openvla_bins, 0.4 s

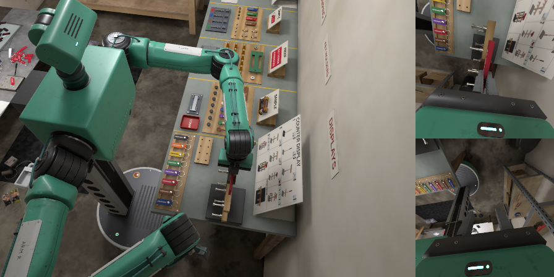R -142 303 799, -38 43 82, -17 84 -51, 50. L 91 121 1014, -1 52 85, 99 15 -8, 7. Base. Camera 1299, 1 -52 -85

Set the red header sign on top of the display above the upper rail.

128 128 128 128 128 128 117 128 130 132 128 128 128 1 128 128 128
